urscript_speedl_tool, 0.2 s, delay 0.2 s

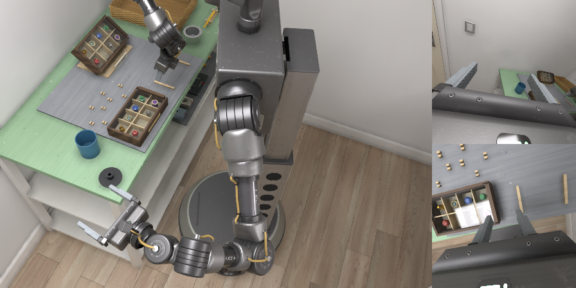R -165 1247 1190, -27 95 12, 40 -1 92, 50. L -258 996 473, -83 7 55, 54 -7 84, 110. Base. Camera 1401, 4 83 56, 100 -4 0

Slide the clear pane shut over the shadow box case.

halt
